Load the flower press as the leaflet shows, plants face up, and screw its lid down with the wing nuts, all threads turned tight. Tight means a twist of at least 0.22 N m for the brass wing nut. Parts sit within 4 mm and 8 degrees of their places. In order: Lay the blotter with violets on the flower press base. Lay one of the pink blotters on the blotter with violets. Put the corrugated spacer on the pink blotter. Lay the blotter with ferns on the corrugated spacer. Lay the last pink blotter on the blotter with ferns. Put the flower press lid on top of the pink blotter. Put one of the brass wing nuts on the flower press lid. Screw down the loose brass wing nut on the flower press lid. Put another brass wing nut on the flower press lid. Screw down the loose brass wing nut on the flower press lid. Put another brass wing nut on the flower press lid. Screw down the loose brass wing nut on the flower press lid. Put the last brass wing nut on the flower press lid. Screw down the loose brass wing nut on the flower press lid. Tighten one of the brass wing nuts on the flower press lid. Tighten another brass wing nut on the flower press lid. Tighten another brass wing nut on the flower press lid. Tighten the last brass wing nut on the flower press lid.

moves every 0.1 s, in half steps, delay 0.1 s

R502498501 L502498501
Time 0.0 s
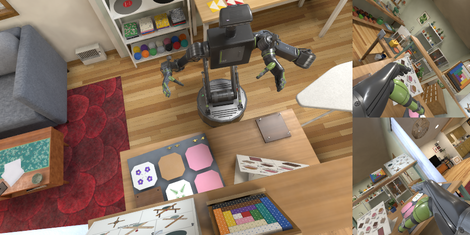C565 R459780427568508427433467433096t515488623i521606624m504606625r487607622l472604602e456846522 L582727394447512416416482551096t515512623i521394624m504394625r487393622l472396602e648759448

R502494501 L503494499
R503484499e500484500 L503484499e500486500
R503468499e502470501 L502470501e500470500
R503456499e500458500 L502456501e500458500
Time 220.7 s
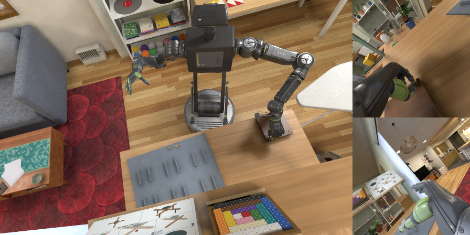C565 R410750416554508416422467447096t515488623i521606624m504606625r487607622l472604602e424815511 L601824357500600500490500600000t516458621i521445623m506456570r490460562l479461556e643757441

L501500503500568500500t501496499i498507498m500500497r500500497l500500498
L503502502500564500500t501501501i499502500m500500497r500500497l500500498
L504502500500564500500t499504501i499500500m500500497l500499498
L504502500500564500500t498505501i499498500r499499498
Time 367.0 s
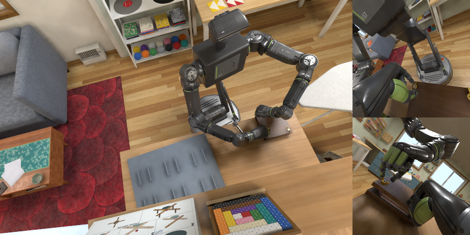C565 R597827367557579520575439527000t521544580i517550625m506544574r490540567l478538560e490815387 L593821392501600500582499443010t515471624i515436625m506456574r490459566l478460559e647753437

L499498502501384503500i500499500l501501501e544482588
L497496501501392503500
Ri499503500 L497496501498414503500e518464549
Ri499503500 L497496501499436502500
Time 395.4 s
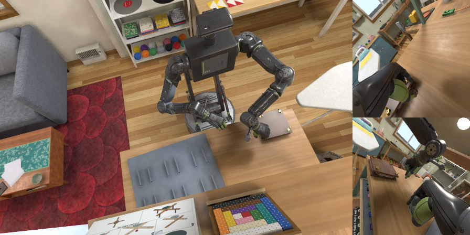C565 R533810373537591480579457456000t521544580i517547624m506544574r490540567l478538560e438817419 L585814353500600501404500529010t515471625i515435625m506457574r490460566l479461560e612747415

B494540502
B496528501
B498512500
hold
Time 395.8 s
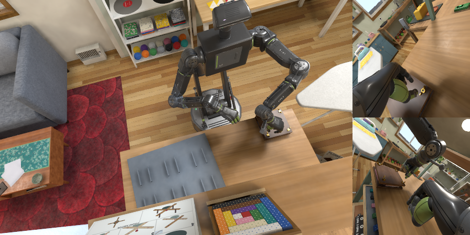C565 R551810381536591479580458456000t521544580i517547624m506544574r490540567l478538560e453817426 L603815362499600500404499528010t515471625i515435625m506457574r490460566l479461560e628747422

hold
hold
hold
hold
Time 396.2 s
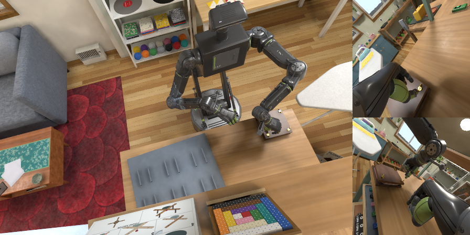C565 R547810379537591480579458456000t521544580i517547624m506544574r490540567l478538560e453817426 L600814360500600500404500528010t515471625i515435625m506457574r490460566l479461560e628748422

hold
hold
hold
hold
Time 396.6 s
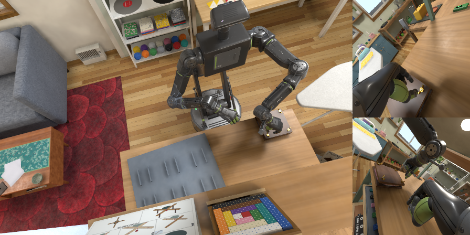C565 R549810380537591480579458456000t521544580i517547624m506544574r490540567l478538560e453817426 L601814361500600500404500528010t515471625i515435625m506457574r490460566l479461560e628747423

R506482513498502499500
R516464525498504496500
R527448537498504496500
R535440543496506495500
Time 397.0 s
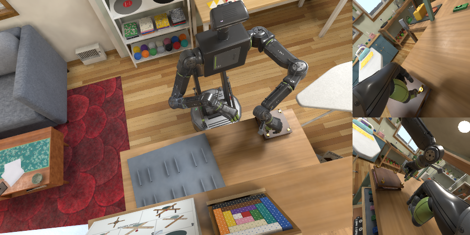C565 R551805383538590478578456455000t521544580i517547624m506544574r490540567l478538560e456818425 L601814361500600500404500528010t515471625i515435625m506457574r490460566l479461560e628747422

R548434548495508493500
R561436551493510492500
R574450547493510492500
R586470543495510493500e590492476
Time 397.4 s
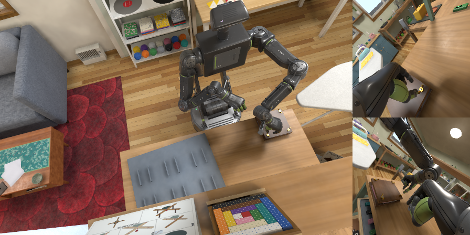C565 R562792393542587472572450452000t521544580i517547624m506544574r490540567l478538560e473820420 L601814361500600500404500528010t515471625i515435625m506457574r490460566l479461560e628748422

R593498530495508493500e558478464
R592524516495506493500e534476469
R588546504497506494500e529494494
R582558498498504496500
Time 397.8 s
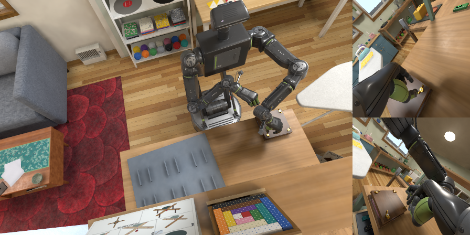C565 R582793398544583467567445450000t521544580i517547624m506544574r490540567l478538560e487817414 L601815361500600500404500528010t515471625i515435625m506457574r490460566l479461560e628748422

R579564495498504496500
R577566491496504495500
R575566490496504495500
R570562490498504496500
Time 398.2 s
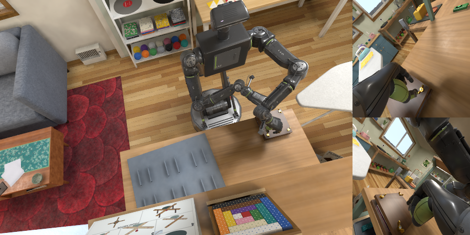C565 R600807396545581463564442449000t521544580i517547624m506544574r490540567l478538560e495819419 L601814361500600500404500528010t515471625i515435625m506457574r490460566l479461560e628747422

R558556492498504496500e529502514
R543548490e518490489
R531544486499502497500e509482475
R525538484e508480474
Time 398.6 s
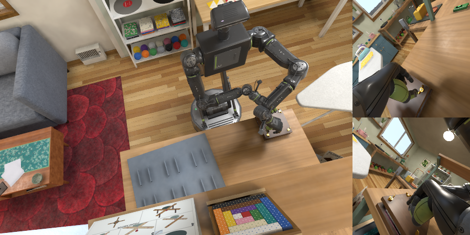C565 R612818394545580461561440449000t521544580i517547624m506544574r490540567l478538560e502820422 L601815361500600500404500528010t515471625i515435625m506457574r490460566l479461560e628748422

R518532485e506482473
R511528488e505484475
R504524493e501490487
R501516498
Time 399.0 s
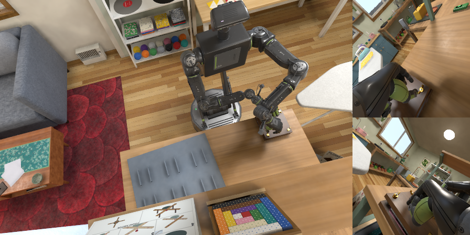C565 R616825391546580461561440448000t521544580i517547624m506544574r490540567l478538560e503816417 L601815361500600500404500528010t515471625i515435625m506457574r490460566l479461560e628748422

R499516502
R497516501
R497516501
hold
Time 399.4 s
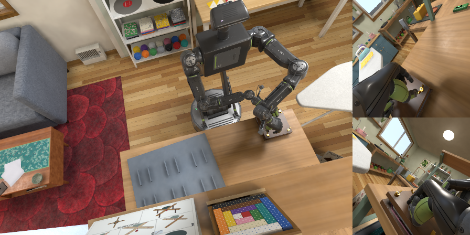C565 R617827391547579461560439449000t521544580i517549625m506544574r490540567l478538560e503816417 L601814361500600500404500528010t515471625i515435625m506457574r490460566l479461560e628747422

hold
L495518501t500502500i500498500
L487538502500502500500
L489544503i500499500
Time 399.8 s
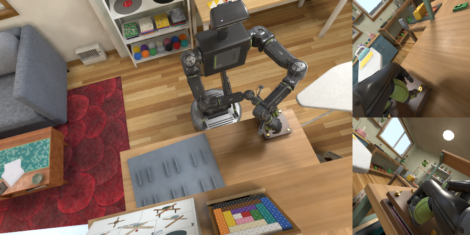C565 R617827391547579461560439449000t521544580i517549625m506544574r490540567l478538560e503816417 L600819361500600500404500529012t515472625i515434625m506457574r490460566l479461560e627750422

Ri500498499 L496534500
L500526500
L501518503498508499500t500496500i500503500
Ri500500501 L501508503498548499500t501490498i501507499m500500499r500500499l500500499e533490519
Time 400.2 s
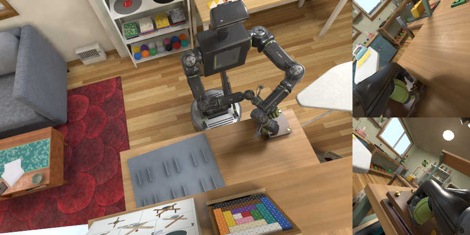C565 R617827391547579461560439449000t521544580i517548624m506544574r490540567l478538560e503816417 L599825361500600500404500530012t515473625i515434625m506457574r490460566l479461560e626753421

L501500503500592500500t500497500i500503500m499500500r499500500l500501500e563476539
Ri500499499 L501494503500614500500t501490497i501509497m500500499r500500499l500500499
Ri500501500 L498496503500618500500t499503501i499499501m500500501r500500501l500500501e575482559
Ri501496499 L499498502500614500500
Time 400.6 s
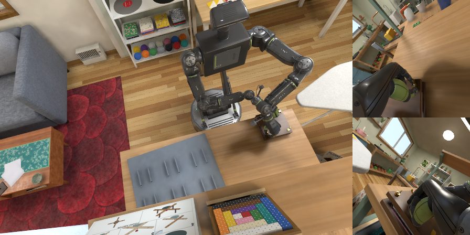C565 R617827391547579460560439449000t521544580i517550625m506544574r490540567l478538560e503816417 L599825361500600500444500583003t516466624i515438625m506457574r490460566l479461559e637750429

L499498502500608500500t498505501e552484553
L499496502499590502500
Ri501495499 L497498501499566502500i500502499e512474516
Ri500497499 L496498500499554502500r500500499
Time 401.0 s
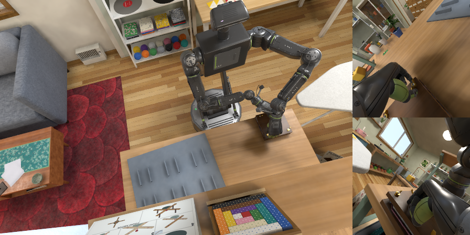C565 R617827391547579460560439449000t521544580i517549625m506544574r490540567l478538560e503816417 L600825361500600500512499599010t515470625i515435626m506457575r490460567l479461560e648747439

Ri500496499 L496496500500552500500t500499500
L497496501498552499500i500503499
L497496501498550499500e513540510
Ri501496499 L497498501500550500500e515566511
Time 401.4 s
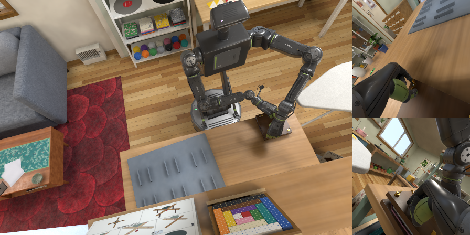C565 R617827391547579461560439449000t521544580i517549625m506544574r490540567l478538560e503816417 L599825361500600500552500585008t515470625i515437625m506457575r490460566l479461560e649747440

L499500502500552500500i500502499e508574509
L498498503498554499500e499572502
Ri500496498 L499498502499564497500e482574487
L499498502501580498500i500502500e460578470
